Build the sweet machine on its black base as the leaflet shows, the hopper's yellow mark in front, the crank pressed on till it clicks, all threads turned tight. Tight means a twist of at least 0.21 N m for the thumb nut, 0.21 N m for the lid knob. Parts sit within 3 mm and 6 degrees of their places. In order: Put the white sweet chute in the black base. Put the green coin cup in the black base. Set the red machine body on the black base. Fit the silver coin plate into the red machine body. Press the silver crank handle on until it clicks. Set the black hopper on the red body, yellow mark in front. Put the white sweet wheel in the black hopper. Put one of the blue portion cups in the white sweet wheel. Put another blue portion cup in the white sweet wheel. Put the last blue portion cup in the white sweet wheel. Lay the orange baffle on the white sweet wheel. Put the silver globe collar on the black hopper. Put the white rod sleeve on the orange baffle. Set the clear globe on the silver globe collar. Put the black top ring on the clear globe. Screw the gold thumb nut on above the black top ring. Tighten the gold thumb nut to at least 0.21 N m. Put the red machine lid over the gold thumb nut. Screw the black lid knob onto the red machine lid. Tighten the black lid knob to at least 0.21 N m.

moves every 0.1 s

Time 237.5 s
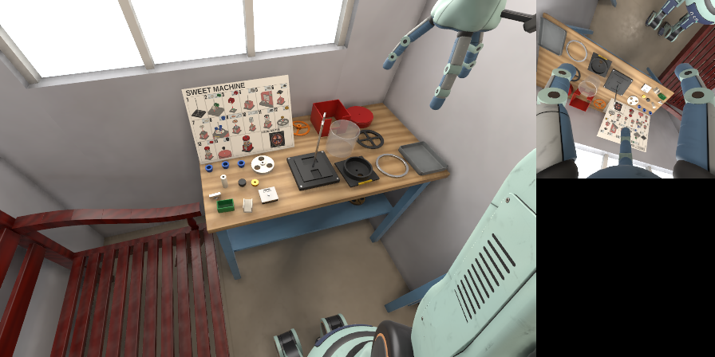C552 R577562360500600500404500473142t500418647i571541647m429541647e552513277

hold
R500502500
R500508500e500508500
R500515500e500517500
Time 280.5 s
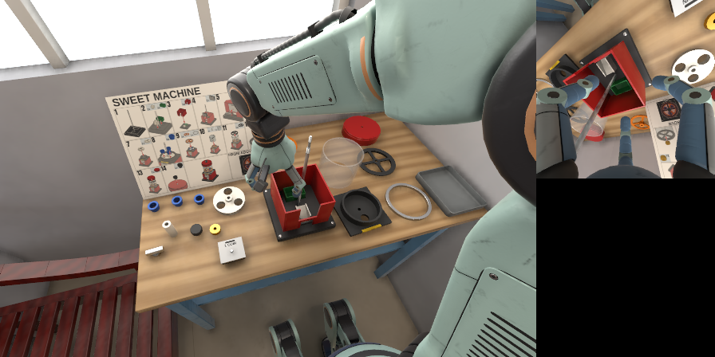C552 R506616338517598505430509571084t500450647i543525646m456525646e539513271

B477516500
B468522500
B461527501
B455531501
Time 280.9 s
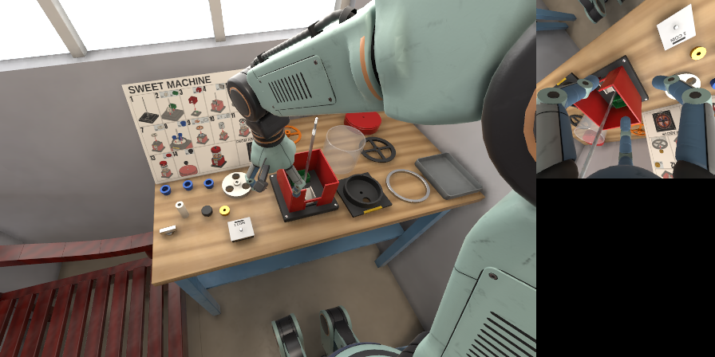C552 R506616338517598505430509571084t500450647i543525646m456525646e540513273

B452533501
B450535500
B451535500
B453533500
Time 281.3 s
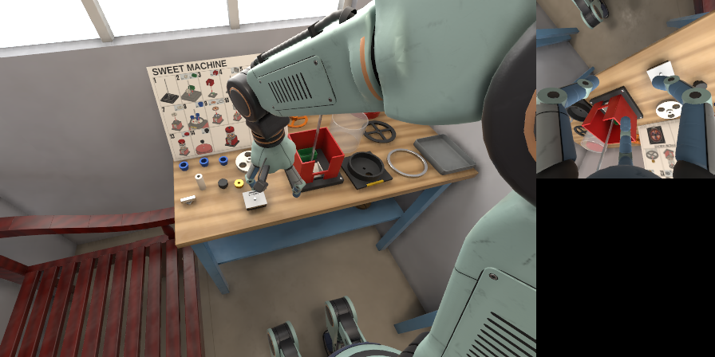C552 R506616338517598505430509571084t500450647i543525646m456525646e540513274

B456530501
B461526501
B469522500
B478516500
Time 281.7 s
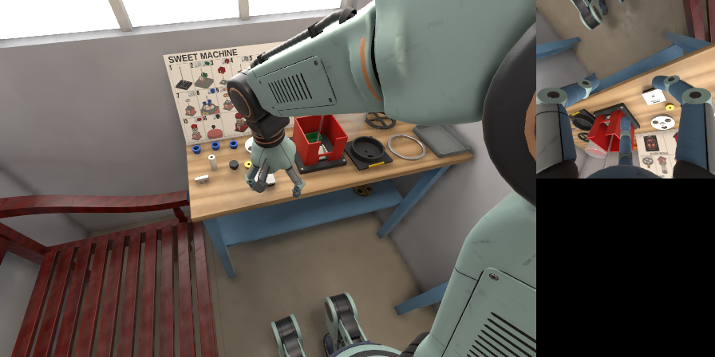C552 R506616338517598505430508571084t500450647i543525646m456525646e539513273

B486510500
hold
hold
hold
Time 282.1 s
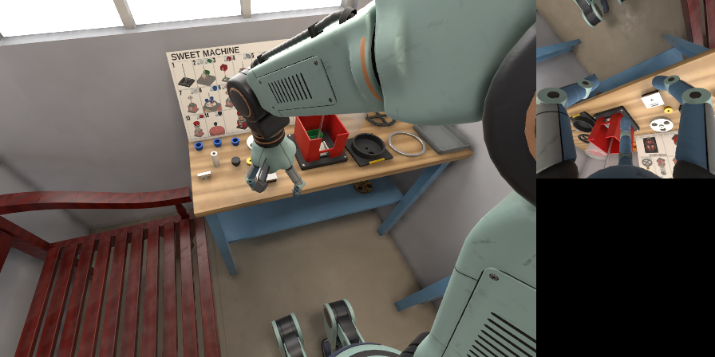C552 R506616338517598505430509571084t500450647i543525646m456525646e539513271

hold
hold
hold
hold
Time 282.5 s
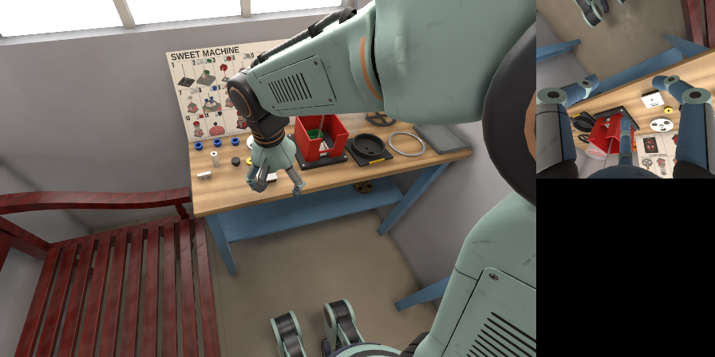C552 R506616338517598505430509571084t500450647i543525646m456525646e539513271

R498506510500504501500
R496513521501508503500
R493520531501511505500
R492523536500514505500
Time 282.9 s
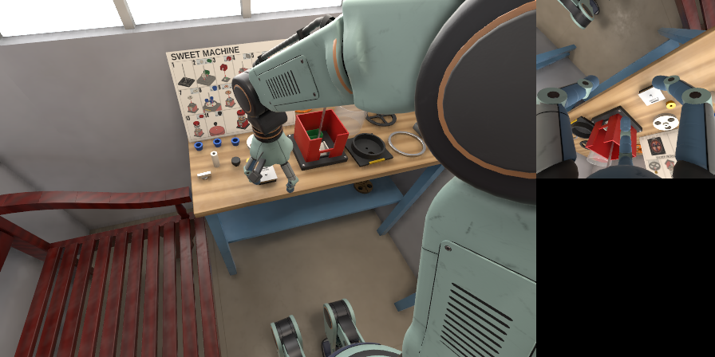C552 R504622348513599504440505580084t500450647i543525646m456525646e535516278

R491524539500515505500
R490523540501515506500
R490524540501515506500
R490525538500514505500
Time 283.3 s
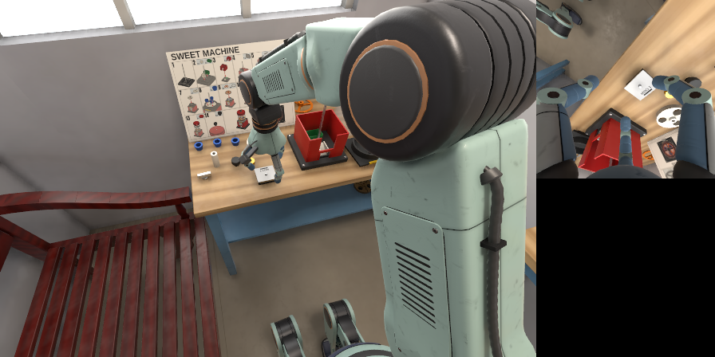C552 R500631363507600501457502590084t500450647i543525646m456525646e530526293

R491525532500513505500
R493523525501511504500
R496518517501508503500
R498512509500505502500
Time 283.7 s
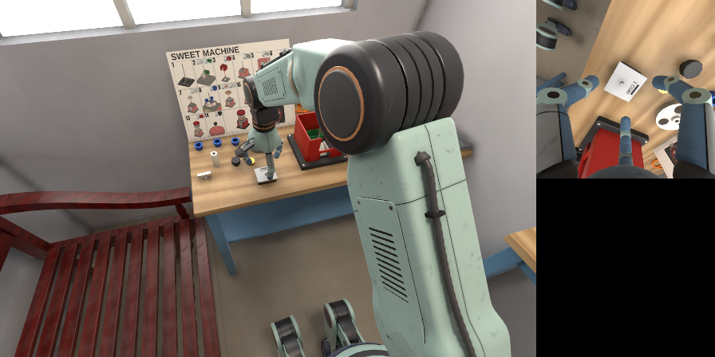C552 R497641374501600500472500596084t500450647i543525646m456525646e527536304

R499506504
hold
hold
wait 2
R500508500
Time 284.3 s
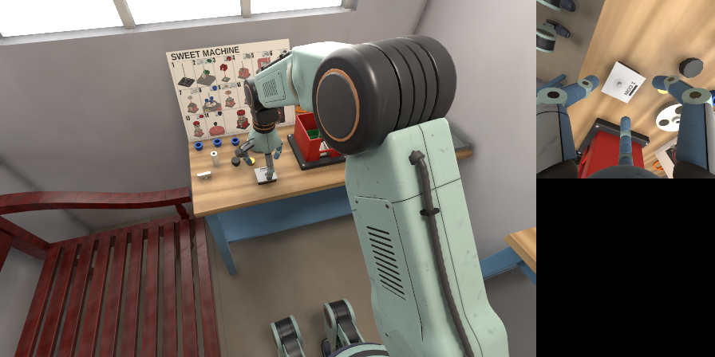C552 R497643375500600500474500597084t500450647i543525646m456525646e527537305

R500517500
R500519501500501500500
R500517500
R500513500
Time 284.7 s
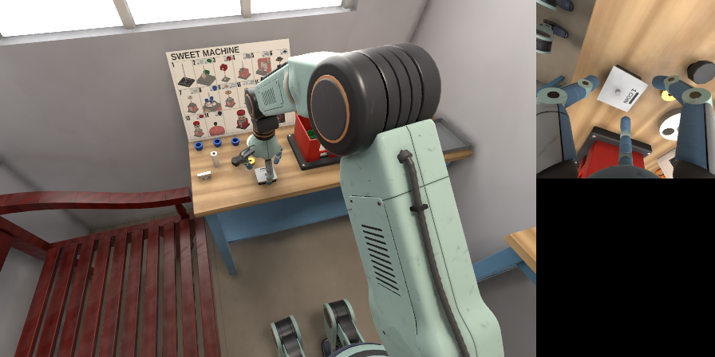C552 R497650375500600500475500597084t500450647i543525646m456525646e526540308

R500510500
R500505500
hold
hold
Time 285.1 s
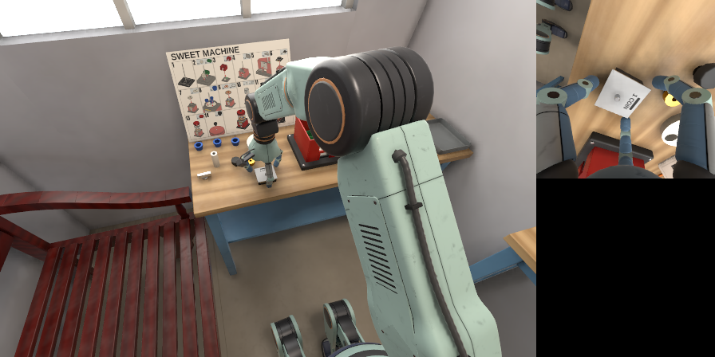C552 R497652375500600500475500597084t500450647i543525646m456525646e525541308

Rt500505500i496497500m505498500
hold
Rt500505500i496497500m504497500
Rt500505500i496498500m504497500
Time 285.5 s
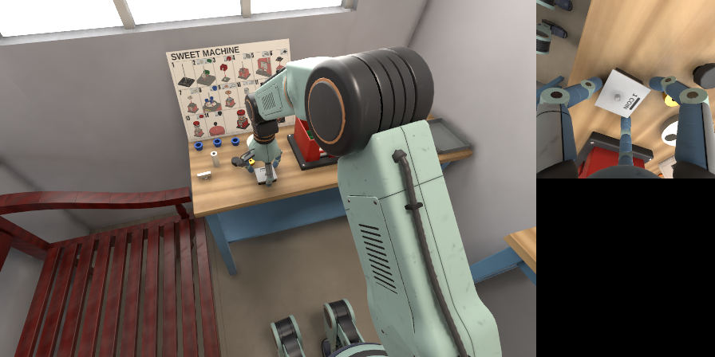C552 R497652375500600500475500597075t500455647i539523646m460523646e525541308

Rt500505500i496498500m504497500
Rt500505500i496498500m504498500
Rt500501500i500500501m500501500
Rt500505499i494496499m507497499
Rt500510498i486492497m514492497
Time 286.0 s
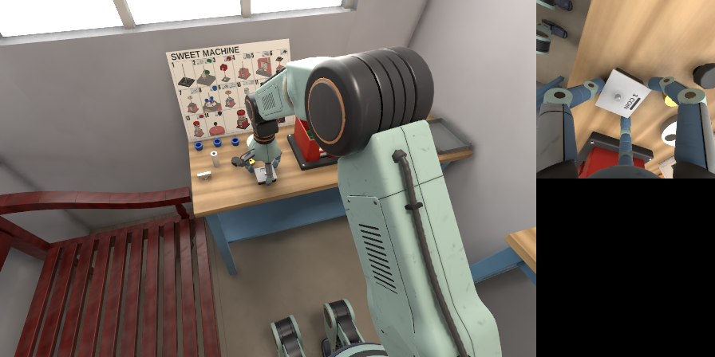C552 R497652375500600500475500597071t500458647i538522647m461523647e525541308

Rt500514497i481490495m519489495
hold
Ri485493496m515492496
hold
hold
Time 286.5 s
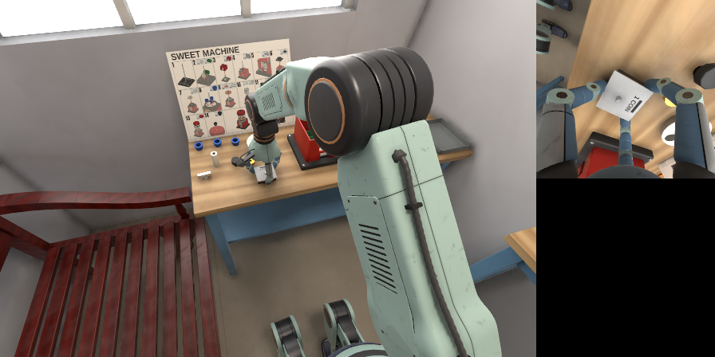C552 R497653375500600500475500597062t500462646i534519646m465520646e525541308

R500491500503499501500
R501483500506499502500
R502481501511498503500
R504484502515498504500
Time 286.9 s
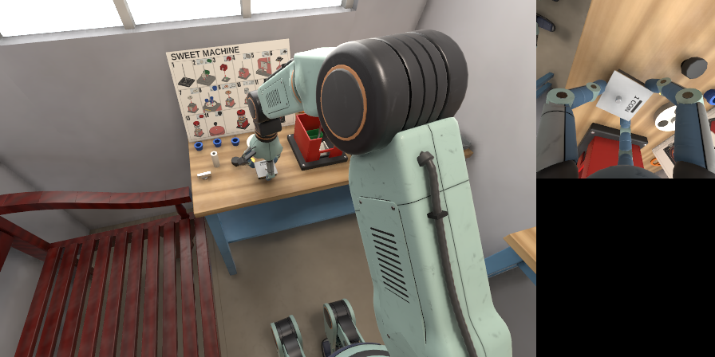C552 R497646376497599512473487595062t500462646i534519646m465520646e527535304

R505482502517497505500
R507481502518497505500
R509479503518498505500
R510478504518499506500
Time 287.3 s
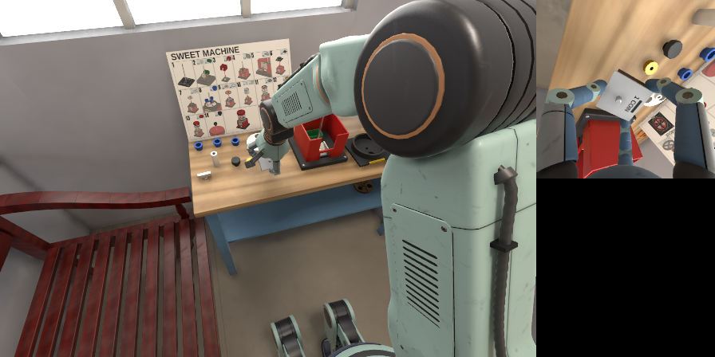C552 R500638378488592538472460587062t500462646i534519646m465519646e533525293

R512477504518499506500
R515476504518499505500
R517476504518499505500
R519475503518499506500
